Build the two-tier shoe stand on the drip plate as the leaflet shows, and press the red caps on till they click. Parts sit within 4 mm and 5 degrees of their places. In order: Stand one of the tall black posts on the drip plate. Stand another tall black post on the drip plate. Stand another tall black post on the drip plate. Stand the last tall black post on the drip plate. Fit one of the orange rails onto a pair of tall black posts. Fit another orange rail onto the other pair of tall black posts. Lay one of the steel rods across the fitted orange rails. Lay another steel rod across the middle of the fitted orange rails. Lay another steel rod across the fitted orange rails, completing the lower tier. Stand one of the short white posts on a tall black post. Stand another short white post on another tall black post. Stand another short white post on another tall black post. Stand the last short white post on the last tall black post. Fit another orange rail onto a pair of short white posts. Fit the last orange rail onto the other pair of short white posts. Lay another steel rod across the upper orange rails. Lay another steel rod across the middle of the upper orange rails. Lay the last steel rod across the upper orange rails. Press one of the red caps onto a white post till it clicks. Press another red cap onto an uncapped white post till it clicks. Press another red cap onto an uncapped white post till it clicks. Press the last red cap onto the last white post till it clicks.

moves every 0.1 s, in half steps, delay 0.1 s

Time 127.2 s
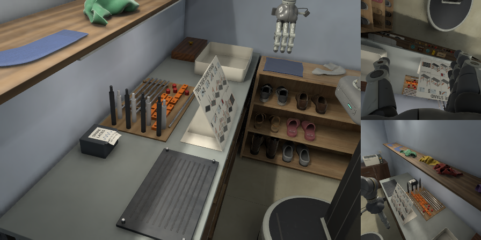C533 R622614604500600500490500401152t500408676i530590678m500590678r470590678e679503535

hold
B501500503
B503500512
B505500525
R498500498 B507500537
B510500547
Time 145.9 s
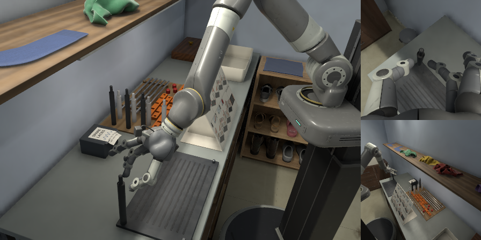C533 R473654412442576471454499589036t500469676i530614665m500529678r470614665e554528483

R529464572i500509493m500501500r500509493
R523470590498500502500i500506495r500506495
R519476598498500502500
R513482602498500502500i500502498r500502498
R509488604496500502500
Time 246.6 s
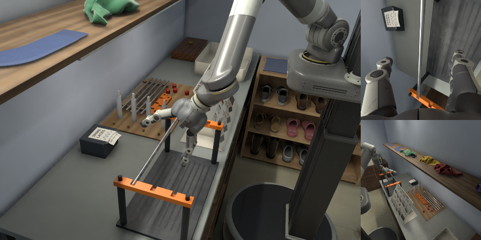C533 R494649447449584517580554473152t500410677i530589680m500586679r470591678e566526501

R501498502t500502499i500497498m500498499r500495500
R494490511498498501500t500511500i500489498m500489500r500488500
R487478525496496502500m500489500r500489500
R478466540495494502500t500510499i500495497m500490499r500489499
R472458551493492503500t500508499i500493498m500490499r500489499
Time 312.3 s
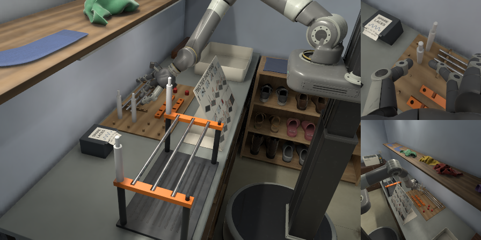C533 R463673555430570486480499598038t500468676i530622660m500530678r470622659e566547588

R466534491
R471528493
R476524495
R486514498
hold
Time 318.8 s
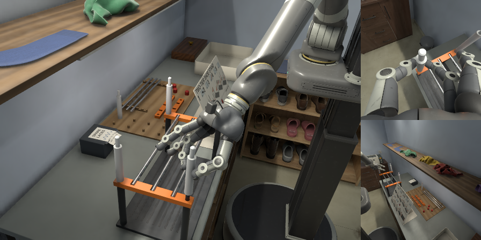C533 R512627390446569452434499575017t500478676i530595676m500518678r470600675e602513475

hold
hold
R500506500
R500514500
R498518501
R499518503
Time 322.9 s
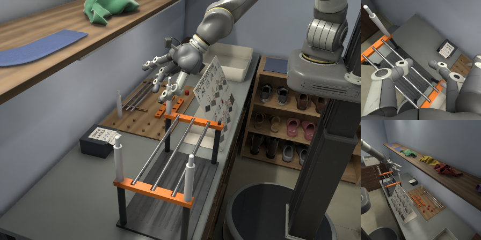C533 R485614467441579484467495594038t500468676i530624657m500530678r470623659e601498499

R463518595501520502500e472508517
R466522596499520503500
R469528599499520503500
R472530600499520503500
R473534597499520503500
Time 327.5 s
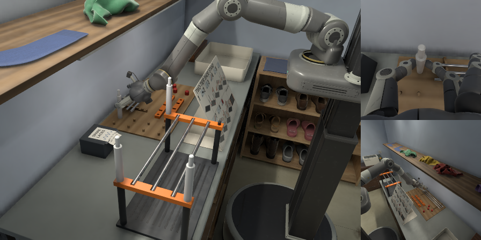C533 R437680558425562525531500595017t500478676i530616664m500518677r470614666e545556530

R500462500i500492505r500493505
R501466502i500492505r500492505
R500472500i500492505r500495503
R500486500i500492505r500499500
Ri500493504r500498501
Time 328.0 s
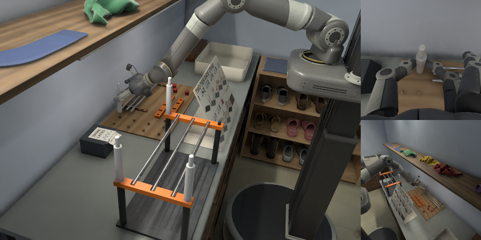C533 R437671558425562525532500595017t500478675i530604672m500518677r470604672e547550529

hold
Rr500495502
R504498498
R513490494
R525478487i500498500r500495502
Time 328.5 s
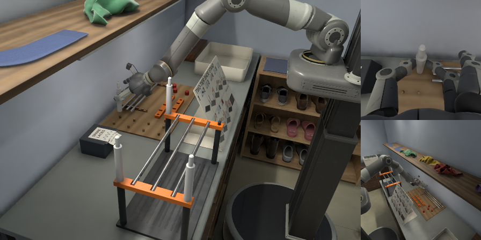C533 R438671558425562525532500595017t500478675i530599675m500518677r470600674e548549529

R543464479498502501500
R557454471496504500500e529436476
R570446465496504500500i500498501
R577440462497504499500
R580436463498506501500
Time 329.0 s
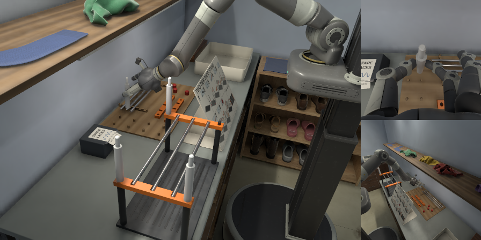C533 R452659550426562525534503594017t500478675i530596675m500518677r470595676e557530524

R579438461498506501500
R579440461497504499500
R579438461496504500500
R578438459496506500500
R577440457497506499500
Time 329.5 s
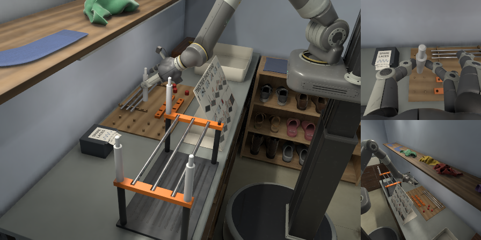C533 R474642539426562526538506592017t500478675i530595676m500518677r470595676e574511517

R578442453497506499500
R578442453
R577444451500506500500
R576448445500506500500
R571454434500506500500
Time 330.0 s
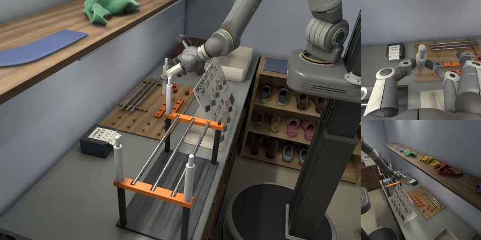C533 R495626526427563528542508590017t500478675i530595676m500518677r470595676e596496512

R566458427502508499500
R567466423503508497500
R568474420503508497500
R572480420504508498500
R575486423504506498500
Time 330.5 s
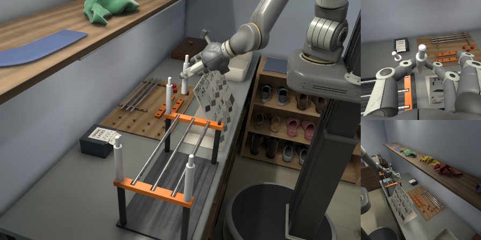C533 R514617506430563534548506588017t500478675i530595676m500518677r470595676e612491509

R579494426505506498500
R580502428506508499500
R578512433506508499500
R572522440505506498500
R556534454504504498500e505520447
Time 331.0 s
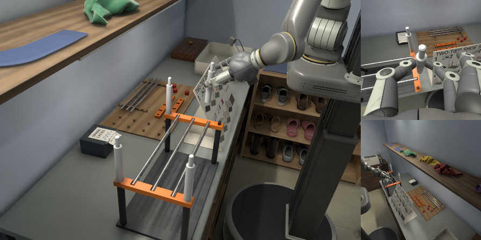C533 R536617488433562541553501585017t500478675i530595676m500518677r470595676e617492500

R540542467502504499500
R522542481
R509536492
R503524497
R502512499
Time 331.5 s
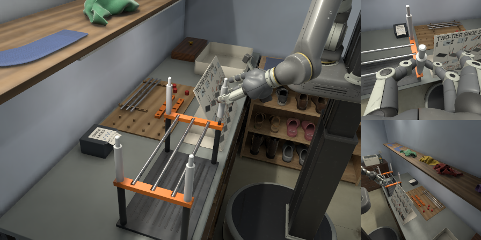C533 R543627481434561543555500584017t500478675i530595676m500518677r470595676e615497489

hold
hold
hold
R499508498502500499500
R499516498
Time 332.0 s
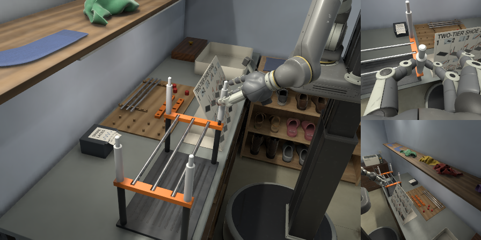C533 R544628481434561543555500584017t500478675i530595676m500518677r470595676e615498488

R499520498502500499500
R500518500
R501510502
hold
R500500500
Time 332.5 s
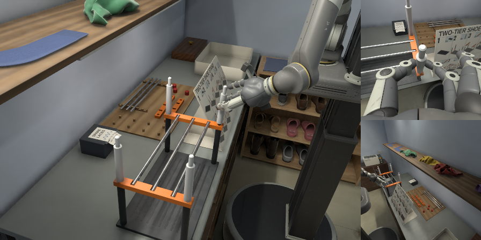C533 R543632481434561544555499584017t500478675i530595676m500518677r470595676e613500485

hold
R500502500
R500510500
R501516502
R500512500
R500504500
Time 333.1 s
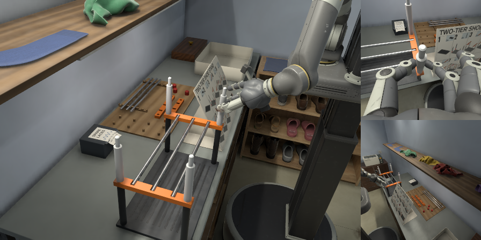C533 R543634481434561544555499584017t500478675i530595676m500518677r470595676e612502483

hold
hold
Rt500506498m500493498
R502500499t500502499m500497499
Rt500499500m500501500
R504498498t500498500m500502500
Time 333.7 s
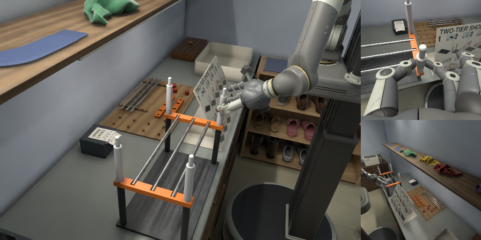C533 R544634481434561544555499584018t500478675i530595676m500520678r470595676e613502483

R512490493t500496500m500503500
R522480486t500495500m500504500
R530470483t500492500i500514492m500508500r500514493
R531464482i500520489r500520489
R521452489500498500500i500520488m500506500r500522486
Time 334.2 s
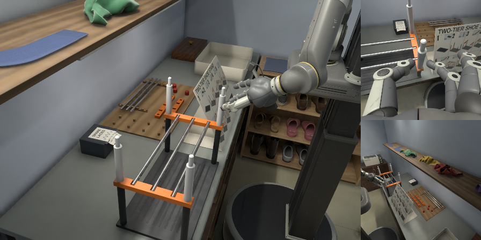C533 R550628477434561544554499584033t500470676i530606671m500527678r470606671e617498487

R506440499502496499500i500517488r500515489
R486428513502492499500i500511491r500511491
R468420521502488499500t500499500
R449424527502484499500i500504497
R435434531503480501500i500502498r500502498
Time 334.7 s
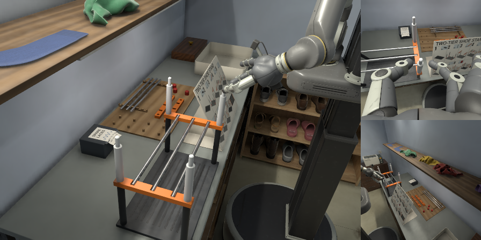C533 R544609480431562538546497589038t500468676i530623658m500530678r470623658e624489506

R420446531503478501500
R409460531502474499500
R402476536502470499500
R403488538502468499500
R413498540501468497500
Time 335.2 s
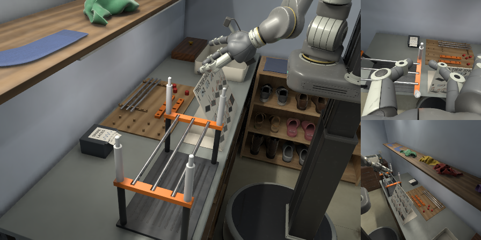C533 R519599489424562521522494597039t500468676i530624657m500530678r470624657e624486519

R424504540501468497500
R441508539500472500500
R458512534500478500500
R471512528499482498500
R473510527499482498500
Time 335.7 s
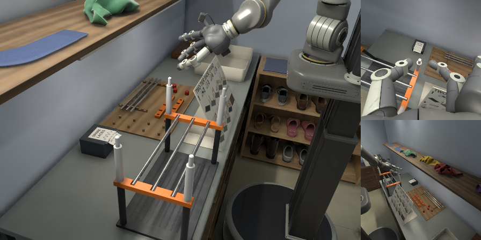C533 R504602498422563503498493600039t500468676i530624657m500530678r470624657e620486522

R475510528500482500500
R480512529500484500500
R485514526500484500500
R486512523500484500500
R484512524500484500500
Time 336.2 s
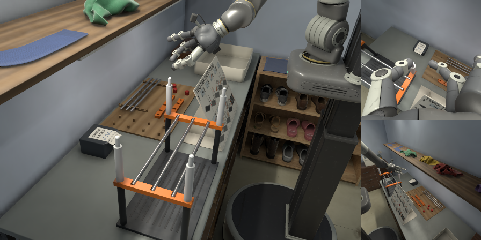C533 R498605506423563491483493598039t500468676i530624657m500530678r470624657e615487526

R485514526502484499500
R489518529502482499500
R491520530500480500500
R491522530500480500500
R491526534502480499500
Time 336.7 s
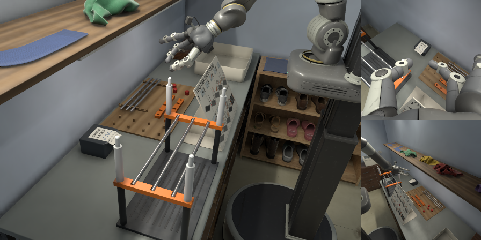C533 R495610513426564479467492594039t500468676i530624657m500530678r470624657e608488535

R493532543504478498500
R492536552504474498500
R493540560502472499500e458524558
R496546570503470497500
R497552573505470496500
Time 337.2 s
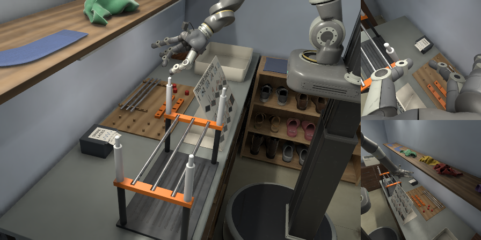C533 R493620528434566464445490583039t500468676i530624657m500530678r470624657e597494550

R500556581507470495500
R505560585507468495500
R508564588508468494500
R509566586508470492500
R510568583509474492500
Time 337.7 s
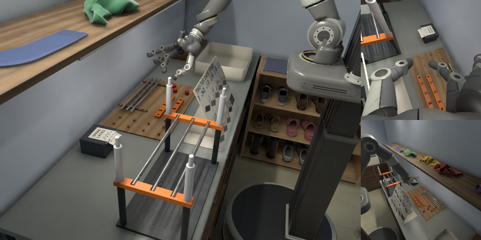C533 R495637551450572452423489563039t500468676i530624657m500530678r470624657e584507567

R511568580509476492500
R514570577507476490500
R515572574507478490500
R514576572508480492500
R515578568508482492500
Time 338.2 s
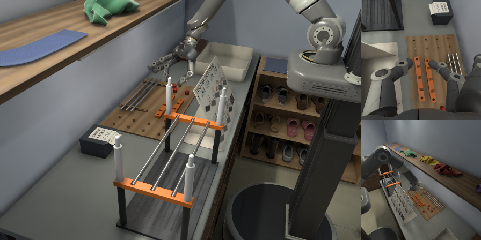C533 R499657572468579447410492544039t500468676i530624657m500530678r470624657e573524577

R515582563508484492500
R514582557508486492500
R512576543506490493500
R508566529505494496500
R505552515504496498500
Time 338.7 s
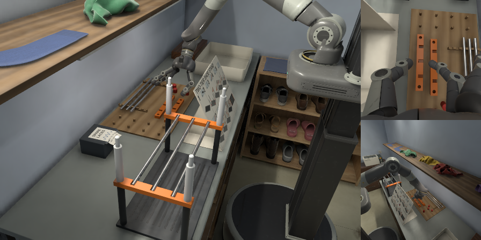C533 R503679585480583448405497532039t500468676i530624657m500530678r470624657e564544583

R501538508
R501522502e500514509
R500510500
R500502500
hold
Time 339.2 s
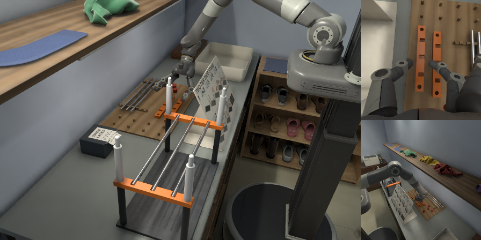C533 R503685587480583448405497531039t500468676i530624657m500530678r470624657e563548585

hold
R500500500
R500504500
R500516500
R498530501
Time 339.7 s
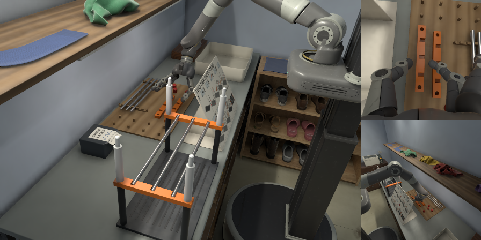C533 R503686586480583448405497531039t500468676i530624657m500530678r470624657e563549585

R500536500
R500534500498500501500
R500528500
R500522500
R500520500
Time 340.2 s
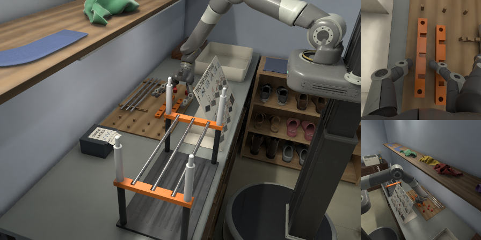C533 R503695586480583447405497531039t500468676i530624657m500530678r470624657e561557587

R500518500
hold
R500504500
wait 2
Rt500504500m500496500
Rt500511500m500489500
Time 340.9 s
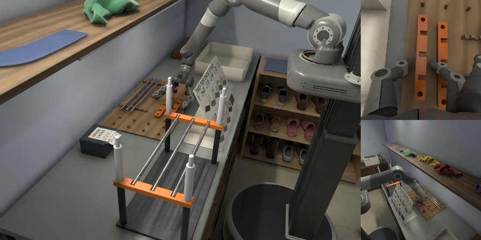C533 R503697586480583447405497531039t500468675i530624657m500530678r470624657e561559587

Rm500489500
Rt500511500m500489500
Rt500499500m500499500
Rt500506498i500497503m500490496r500497503
Rt500512495i500494505m500480491r500495505
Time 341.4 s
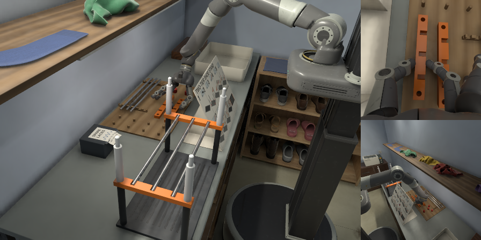C533 R503696587480583447405497531025t500474676i530624657m500522679r470624657e561559587

Rt500517493i500493506m500474488r500493506
R500502500i500492506m500476490r500492506
R500490500t500517494i500492506m500476490r500492506
R500476500i500492506r500492506
R500462500t500514496i500492505m500479492r500492505
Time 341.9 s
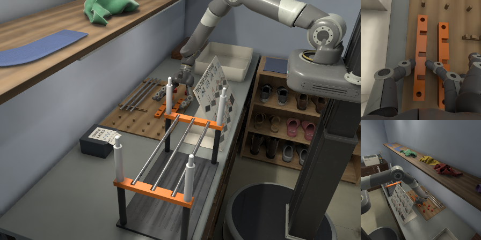C533 R503695586480583448405497531022t500475675i530614665m500520677r470614665e561556587

R500456500t500509498i500492505m500487496r500492505
R500462500t500511497i500492505m500484495r500492505
R500472500t500513496i500492505m500481493r500492505e509478500
R500484500t500514495i500492504m500478491r500492505
Rt500516494i500493503m500476489r500495503
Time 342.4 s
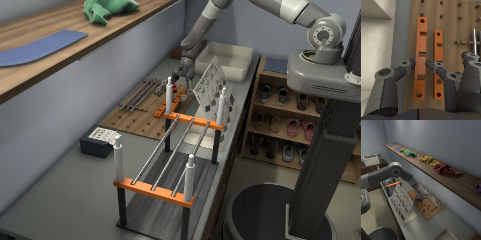C533 R503686586480583448405496531022t500475676i530602673m500521678r470602673e563549586

Ri500495502m500474489
Ri500496502
R498498496
R493490488501502502500
R484480474503506503500
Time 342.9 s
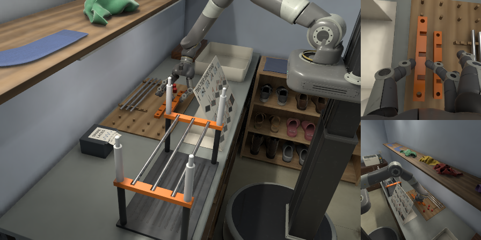C533 R503685586480583448405496532022t500475675i530595676m500521678r470599675e563548585

R473466457507510506500
R462456444510514507500
R455448432510518509500
R453446427508520509500e511436449
R453444422508520509500e514440452
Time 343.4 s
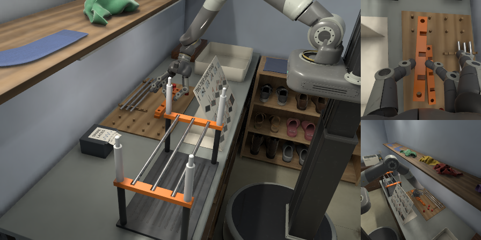C533 R493675572468585457410488543022t500475675i530594677m500521678r470599675e564533573

R453444422508520509500
R454444420507520510500
R456446419505520511500
R456446419505520511500
R457446418504520509500
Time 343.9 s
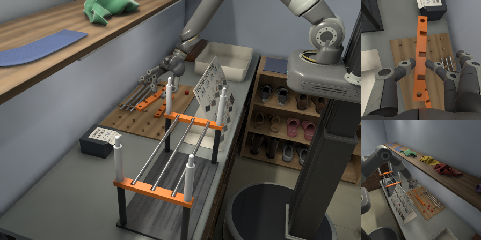C533 R480660550453583471422477558022t500475675i530594677m500520678r470599675e568520559

R460450419503520507500
R463452420501520508500
R465450421500520509500
R466448423499520507500
R466444417498520505500
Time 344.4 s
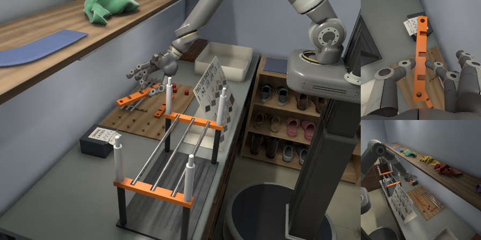C533 R469646529443580482437471572022t500475675i530594677m500520678r470599675e571513544

R467442414498520505500
R467440416497522503500
R473442414495522504500
R478444411493522505500
R487448405493522503500
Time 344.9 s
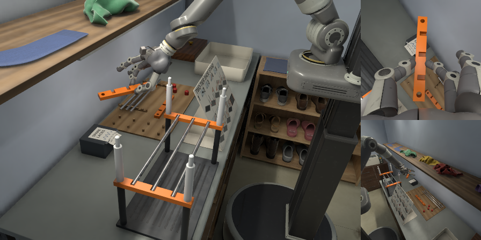C533 R461630505437577491454472584022t500475675i530594677m500520678r470599675e576508521

R498454405495522502500
R505460406495522504500
R512464403493522505500
R519466400493522505500
R522466401495520502500
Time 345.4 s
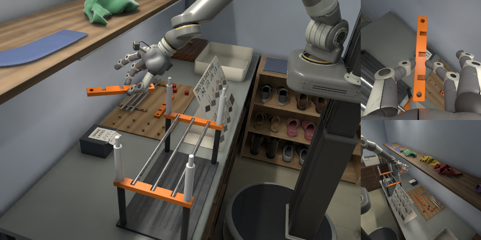C533 R462619479434575500473477594022t500475675i530594677m500520678r470599675e585508498

R525468402495520502500
R527470403495520502500e529510446
R531470401492520501500
R532470403492520501500
R534472404492520501500
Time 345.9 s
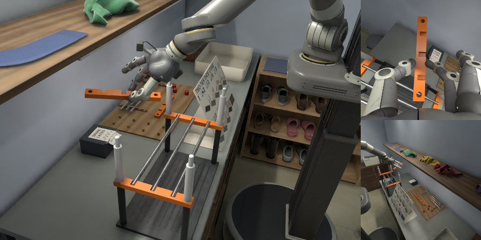C533 R469610452434574508492483598022t500475675i530594677m500520678r470599675e593511484

R535472401491520500500
R536472403493518499500
R537476405492518497500
R540478406490518498500
R543480405490518498500
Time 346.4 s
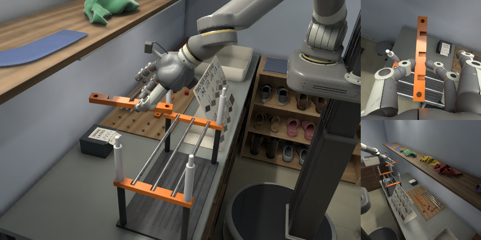C533 R479603425437576514511491599022t500475675i530594677m500520678r470599675e597519472

R544484406490520498500
R543492409492518497500
R540502417492516497500
R532516434492512497500
R525528452495510498500
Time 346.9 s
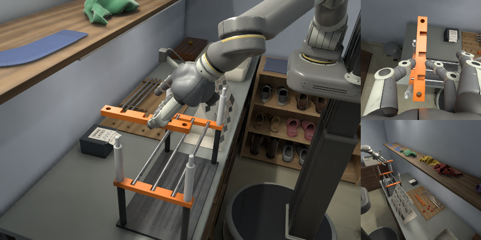C533 R491601401442579518527498596022t500475675i530594677m500520678r470599675e597533460

R516532471497506499500
R506532484497502499500
R502524495
R501514502
R503506501
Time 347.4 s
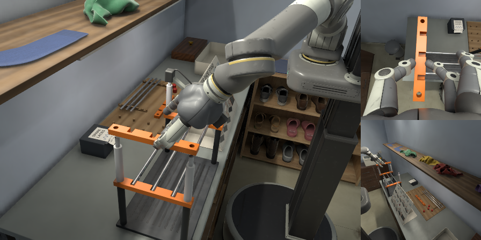C533 R494609395444580518531500595022t500475675i530594677m500520678r470599675e597539457

hold
Rm500476490
Rt500511496i500499500m500484494
Rt500507498m500490497
hold
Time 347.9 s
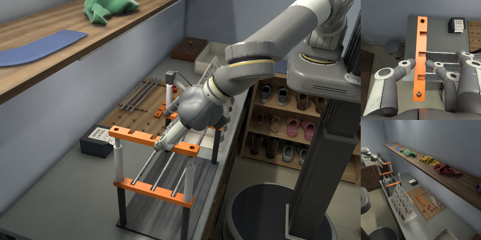C533 R494610395444581518531500595022t500475675i530593677m500521678r470599675e597539457

R498500501i500501500
R499504503502502499500m500488496
R499510503504502500500
R498516501
R500516500
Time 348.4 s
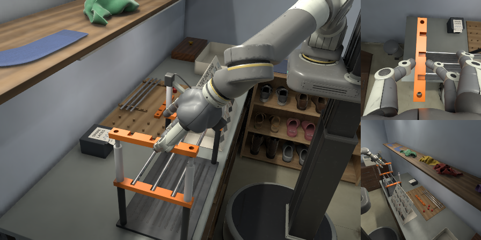C533 R494612395444580520532498595023t500475676i530594677m500521678r470599675e596542456

R501506502
hold
hold
hold
R500492500
R501482502
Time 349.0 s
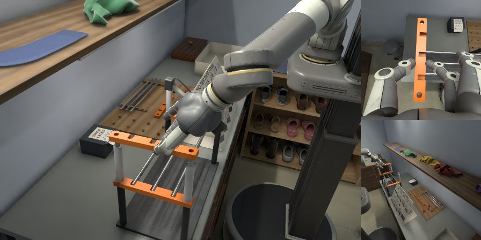C533 R494612395444580520532498595023t500475676i530594677m500521678r470599675e596542456

R501480502
R501482502
R500488500
R500492500
Rt500509497m500486495
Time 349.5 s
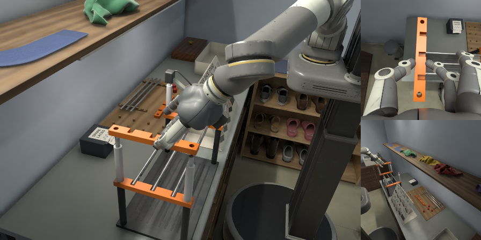C533 R494609395444580520532498595023t500475676i530594677m500521678r470599675e596541456

Rt500511496m500483494
R500498500t500513495m500480492
Rt500514495m500478491
R501500502t500516494m500474489
R501506502501500502500
